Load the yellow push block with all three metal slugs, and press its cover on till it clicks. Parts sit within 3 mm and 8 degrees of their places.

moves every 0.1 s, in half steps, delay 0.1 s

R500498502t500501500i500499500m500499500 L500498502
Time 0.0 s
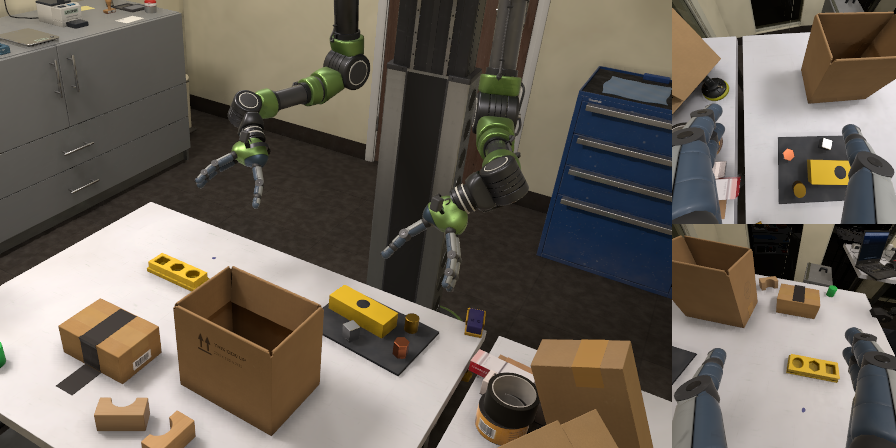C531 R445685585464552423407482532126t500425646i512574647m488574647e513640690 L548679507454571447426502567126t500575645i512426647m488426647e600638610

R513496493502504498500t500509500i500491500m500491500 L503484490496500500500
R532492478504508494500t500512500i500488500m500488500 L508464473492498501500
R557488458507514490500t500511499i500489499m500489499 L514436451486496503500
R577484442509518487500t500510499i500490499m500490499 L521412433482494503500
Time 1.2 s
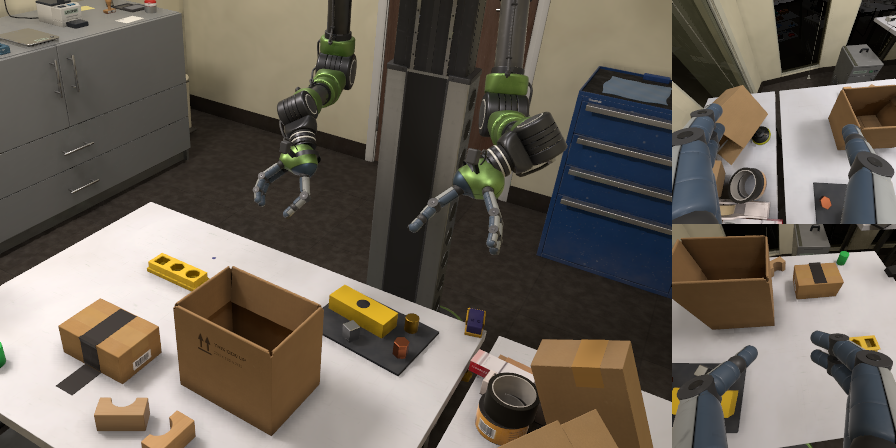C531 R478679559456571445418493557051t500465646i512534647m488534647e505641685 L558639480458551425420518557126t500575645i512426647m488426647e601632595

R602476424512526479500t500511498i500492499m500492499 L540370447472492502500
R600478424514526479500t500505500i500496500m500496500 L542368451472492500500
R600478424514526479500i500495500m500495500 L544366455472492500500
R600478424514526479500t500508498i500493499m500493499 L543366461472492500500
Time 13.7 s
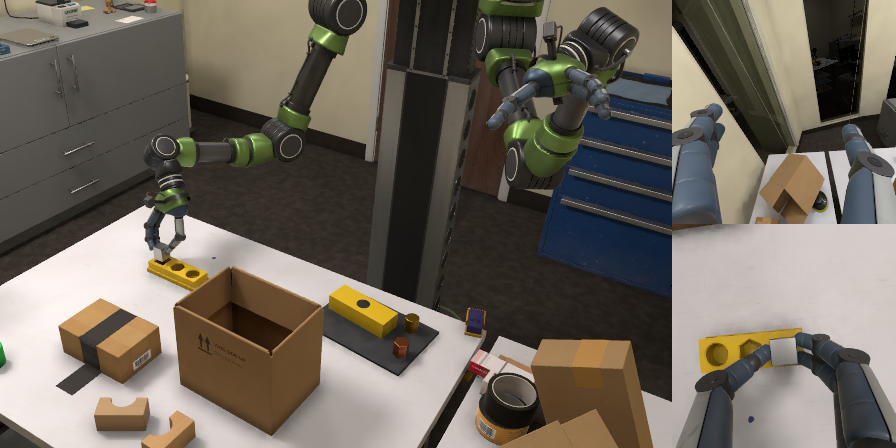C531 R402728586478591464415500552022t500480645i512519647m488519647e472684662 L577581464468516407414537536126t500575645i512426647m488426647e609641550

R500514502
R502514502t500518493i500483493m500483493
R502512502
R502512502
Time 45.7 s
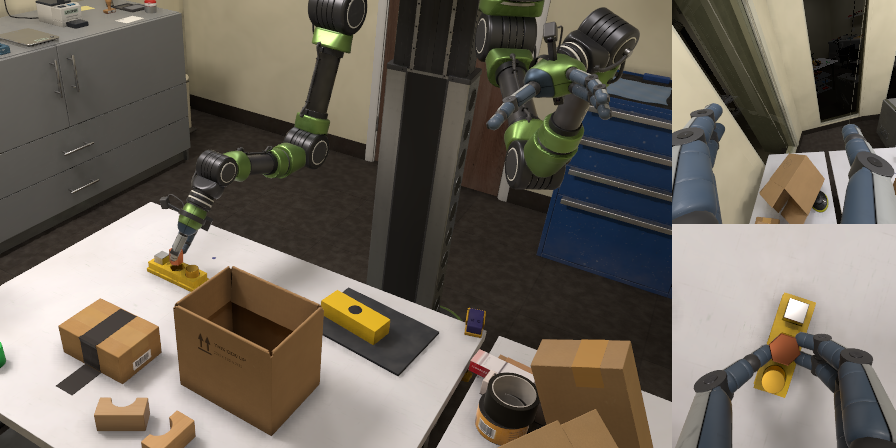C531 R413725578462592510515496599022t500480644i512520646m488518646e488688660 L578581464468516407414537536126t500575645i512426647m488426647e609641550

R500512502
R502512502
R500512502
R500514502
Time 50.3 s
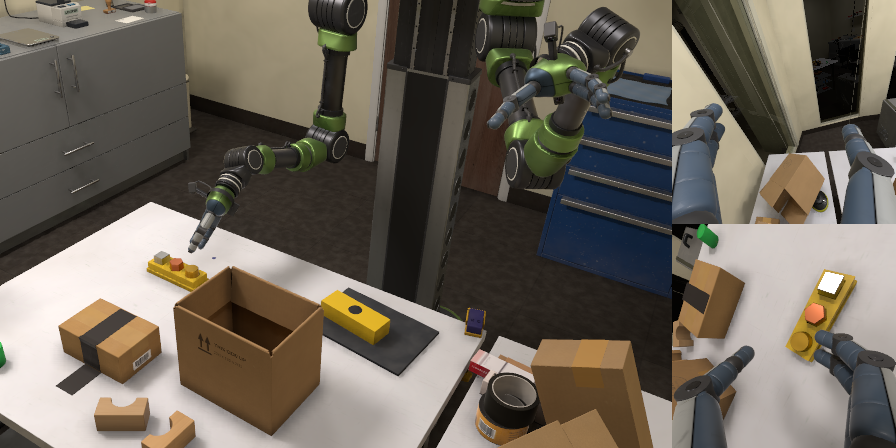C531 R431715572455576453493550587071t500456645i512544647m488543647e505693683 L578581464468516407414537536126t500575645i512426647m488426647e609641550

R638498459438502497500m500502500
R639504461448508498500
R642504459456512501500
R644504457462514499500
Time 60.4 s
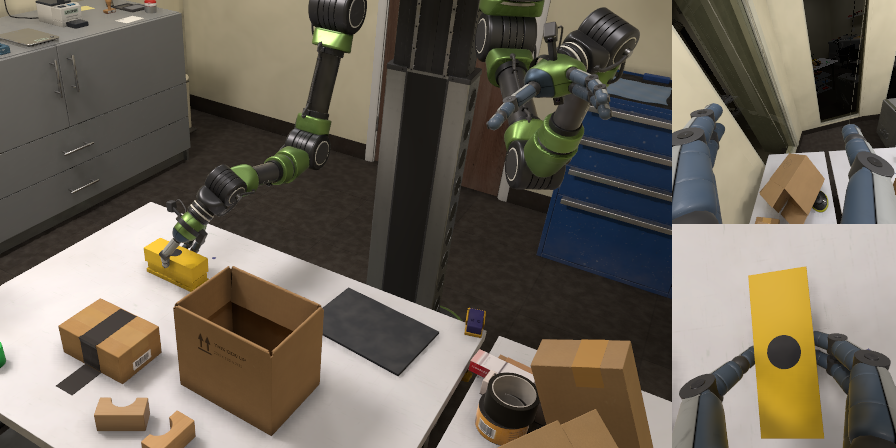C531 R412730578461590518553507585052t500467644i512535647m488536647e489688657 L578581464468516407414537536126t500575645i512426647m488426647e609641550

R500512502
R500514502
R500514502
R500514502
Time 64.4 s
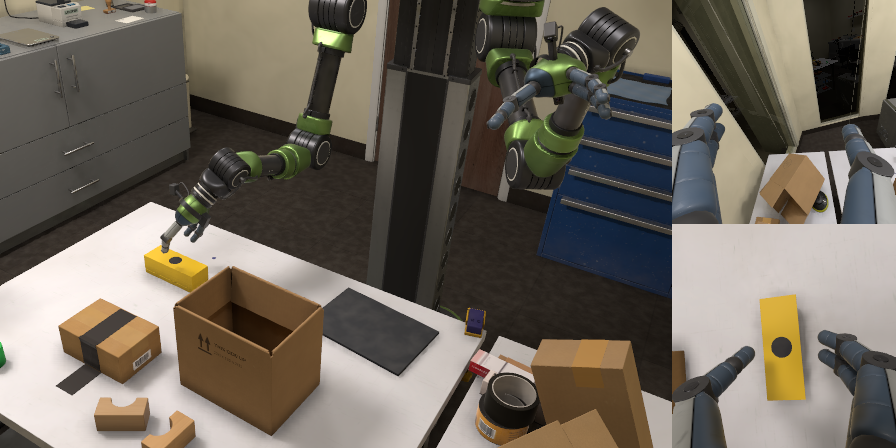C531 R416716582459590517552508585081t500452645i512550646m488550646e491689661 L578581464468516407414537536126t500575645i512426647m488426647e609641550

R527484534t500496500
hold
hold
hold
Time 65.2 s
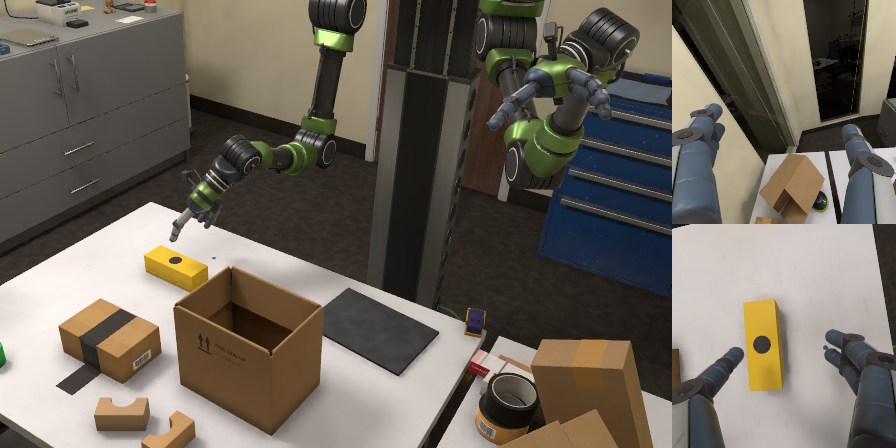C531 R420713587459590517552507585090t500446645i512553646m488553646e494690664 L578581464468516407414537536126t500575645i512426647m488426647e609641550

hold
hold
R500500502
hold
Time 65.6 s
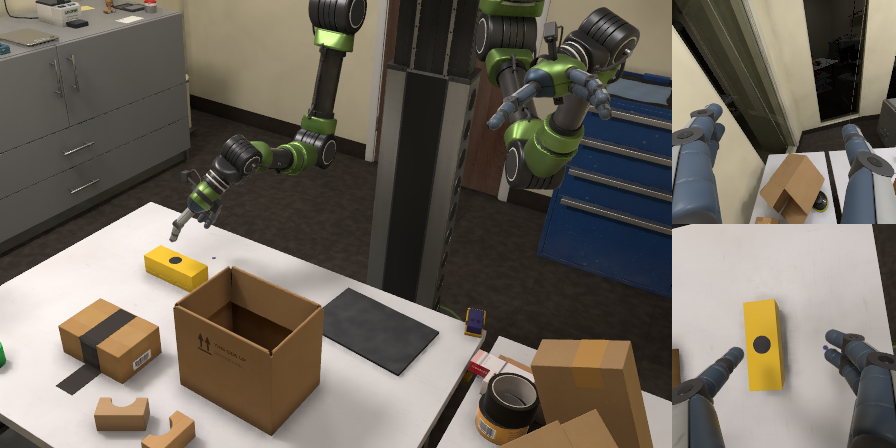C531 R420713587459590517552507585090t500446645i512553646m488553646e494690664 L578581464468516407414537536126t500575645i512426647m488426647e609641550

hold
hold
hold
hold
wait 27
done
